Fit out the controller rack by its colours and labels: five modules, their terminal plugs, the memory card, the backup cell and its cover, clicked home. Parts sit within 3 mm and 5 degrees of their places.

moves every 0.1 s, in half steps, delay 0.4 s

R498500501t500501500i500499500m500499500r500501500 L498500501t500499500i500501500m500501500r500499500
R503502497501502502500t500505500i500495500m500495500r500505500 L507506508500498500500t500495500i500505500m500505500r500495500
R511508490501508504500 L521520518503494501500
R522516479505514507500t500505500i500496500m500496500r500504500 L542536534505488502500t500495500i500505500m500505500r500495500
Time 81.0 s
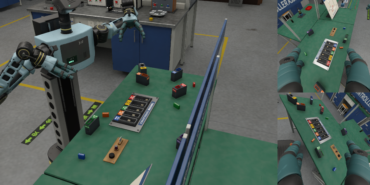C533 R410657533575563518552459425112t519434631i519566631m481566631r481434631e319680519 L485639608511566426401511495112t519566631i519434631m481434631r481566631e480648711

R531524469505518509500t500506501i500490502m500490502r500510502 L560552546508482504500t500494502i500510503m500510503r500490503
R539530462506524511500t500520503i500469503m500469503r500531503 L574564556510478505500t500480503i500531503m500531503r500469503
R547538455507530514500t500508501i500488502m500488502r500512502 L582574561511476507500t500493501i500511502m500511502r500489502
R552542451510534516500t500495499i500507498m500507498r500493498 L588578566511474507500t500486501i500522501m500522501r500478501
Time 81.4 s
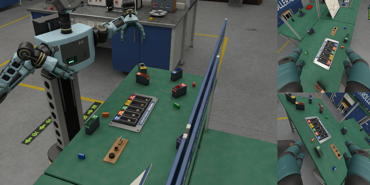C533 R412658532575564517551461424106t519439631i519561631m481561631r481439631e318679519 L487642610512567427401511493107t519561631i519438631m481438631r481562631e477647713

R554546448510536516500 L591580567511474507500t500512497i500483496m500483496r500517496
R550548450510540516500t500491498 L593580568511472507500i500483497m500483497r500517497
R544550452513542517500 L591580567513472506500
R539552456513544517500 L591580567513472506500i500491498m500491498r500509498
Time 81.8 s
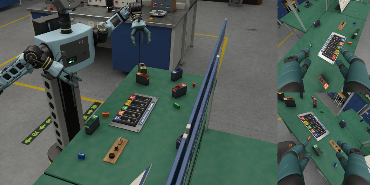C533 R419664525572569510542468415075t519452633i519543634m481543634r481457634e317671517 L501653619519571432402508481075t519549633i519457634m481457634r481543634e464643721

R534554460514544516500 L591580567511474507500
R526556467514546516500 L592580566511474507500
R518556474514546516500 L592580566511474507500
R508556482514546516500 L592580564512472509500
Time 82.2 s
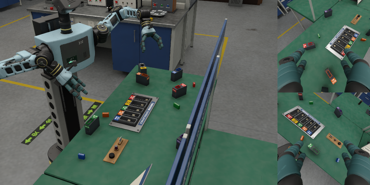C533 R427673516565576499524479405102t519441631i519559632m481559632r481441632e316650515 L517667630525576440406505466100t519559631i519443632m481443632r481557632e458640723

R500552489514546514500e549452499 L590580565510472509500
R492548496513542512500 L587578564509472507500
R487544500513538512500 L584574561509474507500
R485538501510534511500 L577568553509476507500
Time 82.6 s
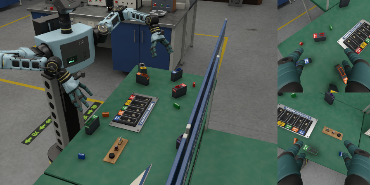C533 R432683510555583490499489401102t519440631i519559631m481559631r481441631e324629516 L534681642530581449412503453103t519560631i519441631m481441631r481559631e460639722

R485534501510530509500 L568562547507478506500
R486530503509524507500 L557556539506482504500
R486524503507520506500 L543550529503486503500
R488518502506516504500 L528542518503490501500
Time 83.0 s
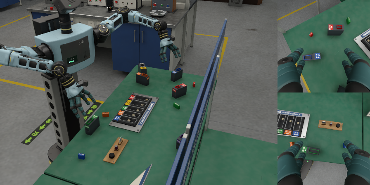C533 R431691508545588484475496403102t519440631i519559631m481559631r481441631e332622515 L549695653532585458420501440103t519560631i519441631m481441631r481559631e467641719

R490514502503512503500 L514534510
R492508503503508503500 L505524502
R494504502 L500514500
L497506499500500500500
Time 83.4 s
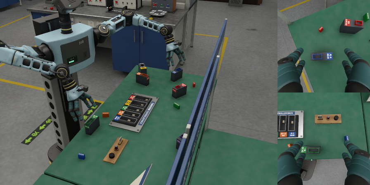C533 R429697509539591483461499408102t519440631i519559631m481559631r481441631e336619515 L559705659533587464427500432103t519560631i519441631m481441631r481559631e474645715

hold
hold
hold
hold
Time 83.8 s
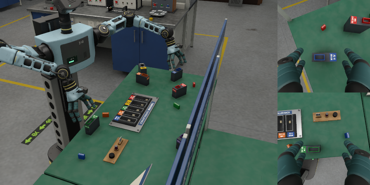C533 R428698509536591482457500410102t519440631i519559631m481559631r481441631e337618515 L561709660534587465428500431103t519560631i519441631m481441631r481559631e475647714

hold
hold
L496496499
R496500499
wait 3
L496510501500498500500
L497524503
L495538504502498499500
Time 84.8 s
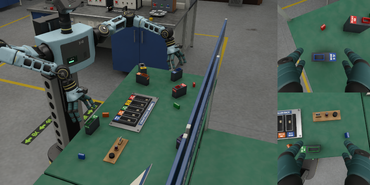C533 R428698509536592483457500410102t519440631i519559631m481559631r481441631e337618515 L560709660534587465428500431103t519560631i519441631m481441631r481559631e475647714

L496546501502498499500
L496548499
L498546501
L498538501
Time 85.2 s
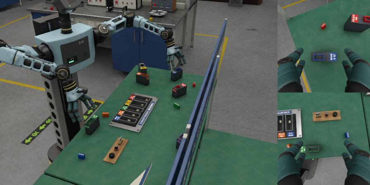C533 R428698509536592483457500410102t519440631i519559631m481559631r481441631e337618515 L560711660534587465428500430103t519560631i519441631m481441631r481559631e475647714

L498530501
L496524501
L496518501
hold
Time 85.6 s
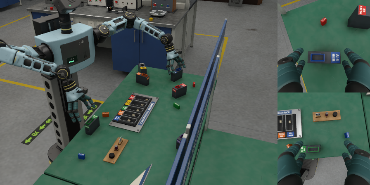C533 R428698509536592483457500410102t519440631i519559631m481559631r481441631e337618515 L560720660534588466429500430103t519560631i519441631m481441631r481559631e477648713

hold
hold
Lt500487500i500511500m500511500r500489500
hold
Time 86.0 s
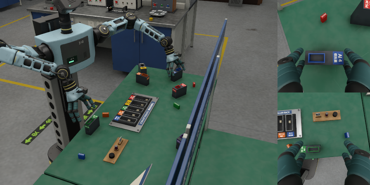C533 R428698509536592483457500410102t519440631i519559631m481559631r481441631e337618515 L560724661534588466429500430103t519560631i519441631m481441631r481559631e478650713

Lt500489500i500511500m500511500r500489500
Lt500500501i500503501m500502501r500498501
Lt500488502i500522502m500521502r500480502
Lt500474499i500541497m500540497r500461497
Lt500468498i500549493m500548493r500452493
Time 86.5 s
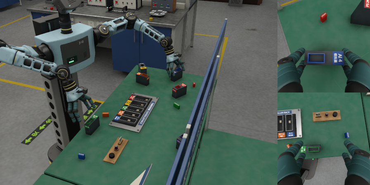C533 R428698509536592483457500410102t519440631i519559631m481559631r481441631e337618515 L560725661534588466429501430088t519551631i519447631m481447631r481553631e478650713

Lt500469497
hold
hold
Lm500547492
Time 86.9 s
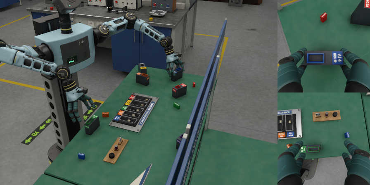C533 R428698509536592482457500410102t519440631i519559631m481559631r481441631e337618515 L560724661534588466429501430083t519549632i519450632m481450632r481550632e478650713

L498494501
L498488501
L498482501
L497482499
L497486499
L497490499
hold
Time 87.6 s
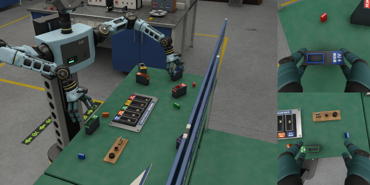C533 R428698509536592483457500410102t519440631i519559631m481559631r481441631e337618515 L560724661534588466429501430083t519549631i519450632m481450632r481549632e478650713

hold
hold
hold
hold
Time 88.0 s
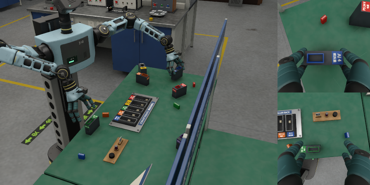C533 R428698509536592482457500410102t519440631i519559631m481559631r481441631e337618515 L560722660534588466429501430083t519549631i519450632m481450632r481549632e477649713

L488494485500490500500
L479490465500480500500
L465486440500466500500
L457482422500456500500
L449478408500448500500
L446476398498444501500
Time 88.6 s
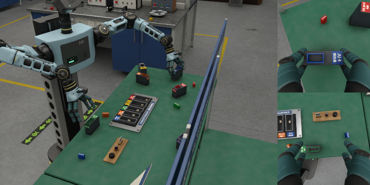C533 R428698509536592482457500410102t519440631i519559631m481559631r481441631e337618515 L560722660534588467430500429083t519549631i519450632m481450632r481549632e477649713

L444474395497440499500
L444474395499440498500
L446476398499440498500e559568429
L448478404499444498500
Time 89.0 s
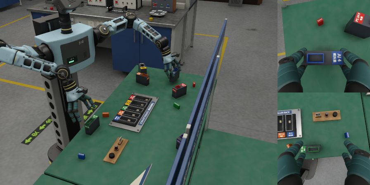C533 R428698509536592482457500410102t519440631i519559631m481559631r481441631e337618515 L553719648541588476448501414083t519549631i519450632m481450632r481549632e478649712

L453478413499450498500
L457480424500456500500
L464484437500462500500
L470488447500468500500
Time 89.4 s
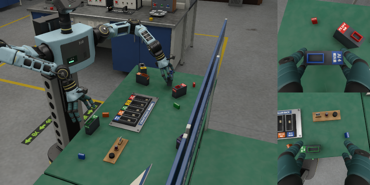C533 R428698509536592482457500410102t519440631i519559631m481559631r481441631e337618515 L544716631547588492481501402083t519549631i519450632m481450632r481549632e486659704

L477492461500476500500
L483492472500484500500
L490496484
hold
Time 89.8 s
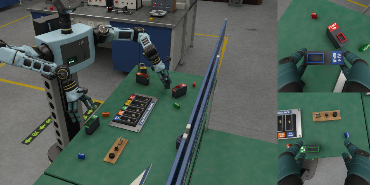C533 R428698509536592482457500410102t519440631i519559631m481559631r481441631e337619515 L537712617548588505509501400083t519549631i519450632m481450632r481549632e494668689

hold
hold
hold
hold
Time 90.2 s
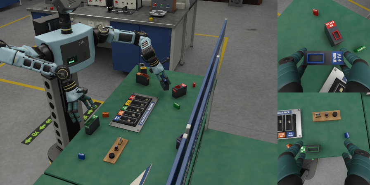C533 R428698509536592483457500410102t519440631i519559631m481559631r481441631e337619516 L534711611547588511521501402083t519549631i519450632m481450632r481549632e497671681

hold
L499498503
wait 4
B500495502
B501487506
B502477512
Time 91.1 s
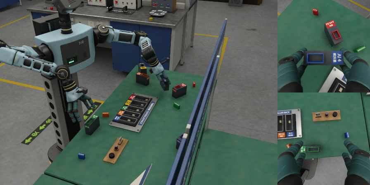C533 R428698509536592483457500410102t519440631i519559631m481559631r481441631e337619515 L534711611547588511521501402083t519549631i519450632m481450632r481549632e497671681

B503468516
B504459519
B505452522
B505446526
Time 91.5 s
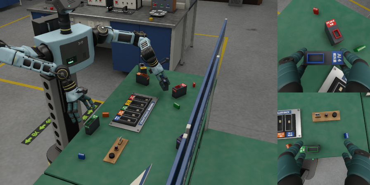C533 R427698507536592483458500409102t519440631i519559631m481559631r481441631e336619513 L532712611546588511522500403083t519549631i519450632m481450632r481549632e495671680

B506441529
B506437531
B507435531
L497498499 B507433532
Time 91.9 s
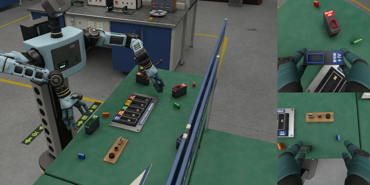C533 R424698494538591485464500407102t519440631i519559631m481559631r481441631e333619496 L522711604546588514528501404083t519549631i519450632m481450632r481549632e482671672

B507433532
B507435531
B506439529
R499498503 B506443528
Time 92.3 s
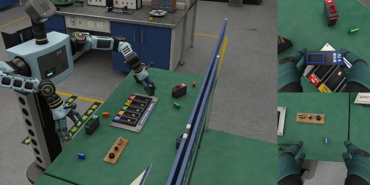C533 R420698475539591489473500404102t519440631i519559631m481559631r481441631e330619470 L507711594544588518537500407083t519549631i519450632m481450632r481549632e462671658

B505449525
B504455522
B503463518
B503471514
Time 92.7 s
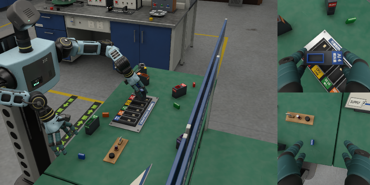C533 R418699456540592493482500402102t519440631i519559631m481559631r481441631e329619442 L494711582542588523546501411083t519549631i519450632m481450632r481549632e442671642

B502480509
B501489505
hold
hold
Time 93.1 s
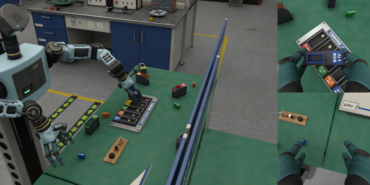C533 R418699443540591496488500401102t519440631i519559631m481559631r481441631e330619422 L486711574541588525551501414083t519549631i519450632m481450632r481549632e429671629

hold
hold
hold
L494498479500490500500
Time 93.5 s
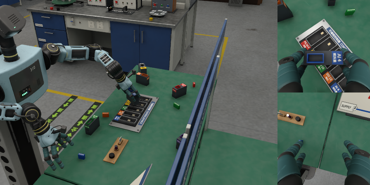C533 R419698440540592496490500401102t519440631i519559631m481559631r481441631e331619416 L484711572540588526553501415083t519549631i519450632m481450632r481549632e426671625

L491500459500478500500
L490500431500464500500e545516420
L487500411500454500500i501548492m501547492r501454492e554504397
L484500397499448498500e555488384
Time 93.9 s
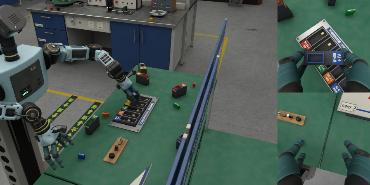C533 R419698440540592496490500401102t519440631i519559631m481559631r481441631e331619416 L484711572540588526553501415083t519549631i519450632m481450632r481549632e426671625

L483500395499446498500e548476382
L484500404499450498500e538472388
L485500414498456501500e527472399
L487504430498464501500e518472415
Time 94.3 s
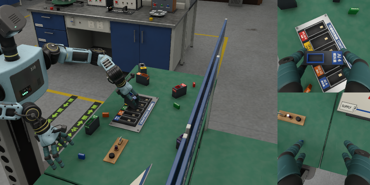C533 R419698441540592496489500401102t519440631i519559631m481559631r481441631e331619416 L483712561533588534570501429083t519549631i519450632m481450632r481549632e432673614

L490510444499470498500i501548492m501547492r501454492e510480428
L493518464501480497500i501548492m501547492r501454492e504488452
L496522482i501548492m501547492r501454492e502494471
L498518494i501548492m501547492r501454492e502494487
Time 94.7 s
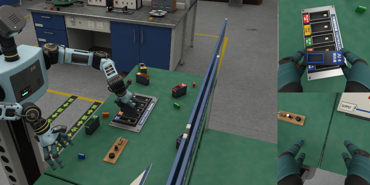C533 R419698440540592496489500401102t519440631i519559631m481559631r481441631e331619416 L480713544522588542588501452083t519549631i519450632m481450632r481549632e440669594

Li501548492m501547492r501454492e501492497
Lt499469497i501548492m501547492r501454492
L499500503i501548492m501547492r501454492
Li501548492m501547492r501454492
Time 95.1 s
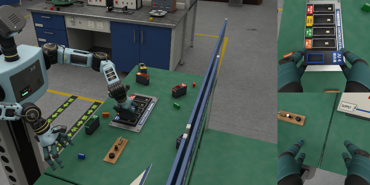C533 R419698440540592496490500401102t519440631i519559631m481559631r481441631e331619416 L479716538518588545593500463083t519549631i519450632m481450632r481549632e441666585

Li501548492m501547492r501454492
Li501548492m501547492r501454492
Li501548492m501547492r501454492
Li501548492m501547492r501454492
Li501548492m501547492r501454492
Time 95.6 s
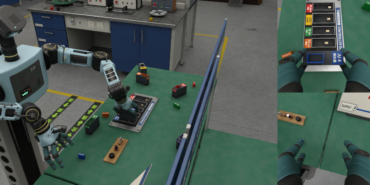C533 R419698440540591496490500401102t519440631i519559631m481559631r481441631e331619416 L479717538518588545593500463083t518549631i519450632m481450632r481549632e441665584

Li501548492m501547492r501454492
Li501548492m501547492r501454492
Li501548492m501547492r501455492
Li501548492m501547492r501455492
Li501548492m501547492r501455492
Li501548492m501547492r501455492
Li501548492m501547492r501455492
Li501548492m501547492r501455492
Li501548492m501547492r501455492
Li501548492m501547492r501455492
Li501548492m501547492r501455492
Li501548492m501547492r501455492
hold
L498500501498498501500
L498504501e501492497
L499506503e501490497
L499506503e502486495
L499506503e501488497
L498506501e501488497
L498508501e500490500
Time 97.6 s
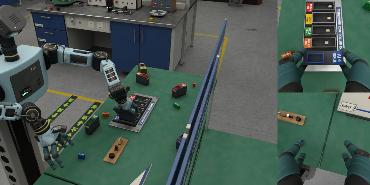C533 R419698440540591496490500401102t519440631i519559631m481559631r481441631e331619416 L479718538517588544593500463083t518549631i519450632m481450632r481549632e441665584

L498506501e500490500
hold
hold
hold
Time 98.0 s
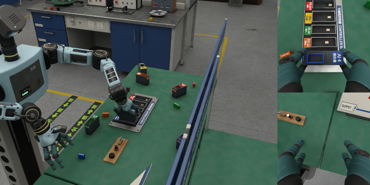C533 R419698440540592496490500401102t519440631i519559631m481559631r481441631e331618416 L479719538517588544593500463083t518549631i519450632m481450632r481549632e441663584

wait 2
L499508503
L498516501
L498520501
L498524501498500501500
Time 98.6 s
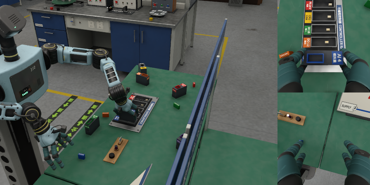C533 R419698440540591496490500401102t519440631i519559631m481559631r481441631e331619416 L479720538517588544593500463083t518549631i519450632m481450632r481549632e441662584

L499526503498500501500
L499528503t500470497m500548492r500453492
hold
hold
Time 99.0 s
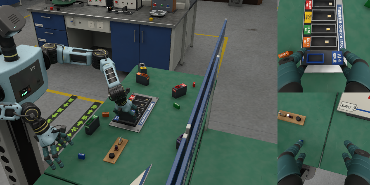C533 R418698440540591496490500401102t519440631i519559631m481559631r481441631e331619416 L479720538518588544593500464083t519549631i519450632m481450632r481549632e441662584

L499514503
L499508503
L497502503
L497500503
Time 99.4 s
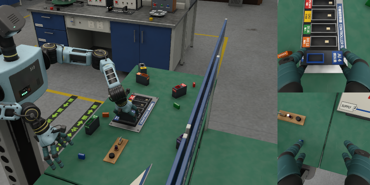C533 R418698440540591496490500401102t519440631i519559631m481559631r481441631e331619416 L479721538517588544593500464083t519549631i519450632m481450632r481549632e441663583

hold
L496500501
hold
hold
hold
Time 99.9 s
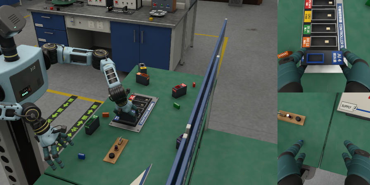C533 R419698440540592496490500401102t519440631i519559631m481559631r481441631e331619416 L479721538517588544593500463083t519549631i519450632m481450632r481549632e441662584

Lt500485501i500525500m500525500r500475500
Lt500499500i500499500m500499500r500499500
Lt500502500i500498500m500498500r500502500
Lt500504500i500496500m500496500r500504500
Lt500507500i500495500m500494500r500505500
Lt500507500i500494500m500494500r500507500
Lt500504500i500498499m500497499r500503499
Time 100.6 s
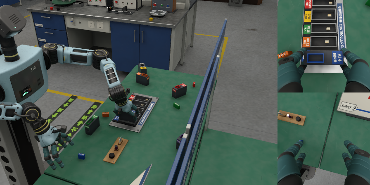C533 R419698440540591496490500401102t519440631i519559631m481559631r481441631e331619416 L479721538517588544593500463086t519550631i519448632m481449632r481551632e441662584

Li500499499
hold
Lt499499500
hold
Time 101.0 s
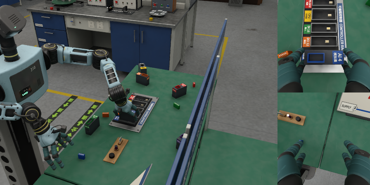C533 R419698440540591496490500401102t519440631i519559631m481559631r481441631e331619416 L479721538517588544593500463099t519558631i519443632m481443632r481557632e441662584

hold
Lr500501500
hold
L499500503
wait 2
L499474503
L499448504e503456503
Re504500501 L502420516500502500500e504428516
L503412537500506500500t500502500i500498500m500498500r500502500e499410532
L509434576500514500500
L513464612500522500500m500498500
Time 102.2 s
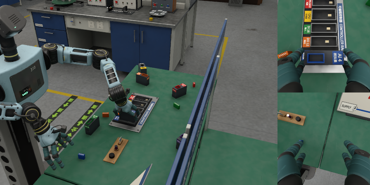C533 R419698440540592496490500401102t519440631i519559631m481559631r481441631e331619416 L479720538517588544593500464099t518557631i519442631m481443631r481558631e441662584

L516488637502526499500
L517496645502528499500
L517500645502528499500
L516500643503528501500
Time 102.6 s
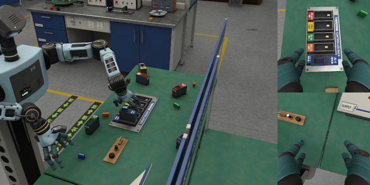C533 R419698440540591496490500401102t519440631i519559631m481559631r481441631e331619416 L480707543519588543592499460101t518559631i519441631m481442631r481559631e441649591

L516500643504528501500
L517500645504530499500
L517500645502530499500
L517500645502530499500
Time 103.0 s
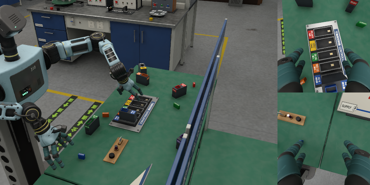C533 R419698441540591496490500401102t519440631i519559631m481559631r481441631e331619416 L484706567527588539584499445103t518559631i519440631m481441631r481560631e435648614

L517498645502528499500
L515498646501528497500
L517498645503528497500
L515500646503530497500
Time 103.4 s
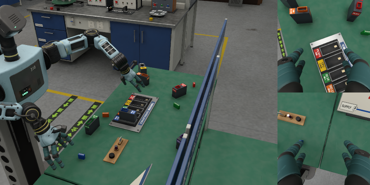C533 R419698440540591496490500401102t519440631i519559631m481559631r481441631e331619416 L487706592533588535572500431103t518559631i519440631m481441631r481560631e422651633

L517498645504530499500
L517498645502530499500
L517498645501528497500e458514513
L516498643501528497500e471512508
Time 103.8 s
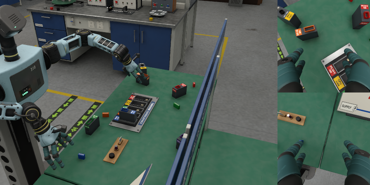C533 R419698441540591496490500401102t519440631i519559631m481559631r481441631e331619416 L491706617539588528559499420103t518559631i519440631m481441631r481560631e407654645

L517498639501528497500e486510503
L514498631501528497500
L514498619501524497500
L513498604503520497500
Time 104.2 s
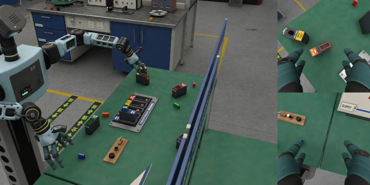C533 R419698441540592496490500401102t519440631i519559631m481559631r481441631e331619416 L495706642544587521544500410103t518559631i519440631m481441631r481560631e396656650

L512504585503516497500
L510510567501514497500
L506516540
L501520521502504499500
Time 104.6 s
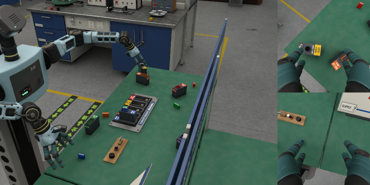C533 R419698441540591496490500401102t519440631i519559631m481559631r481441631e331619416 L498707665548587513529499404103t518559631i519440631m481441631r481560631e395657650

L498516507
L498508501
L499502498
hold
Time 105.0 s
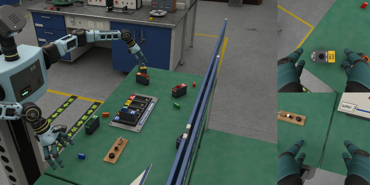C533 R419698441540591496490500401102t519440631i519559631m481559631r481441631e331619416 L500709678550586509520499402103t518559631i519440631m481441631r481560631e400656648

hold
hold
hold
hold
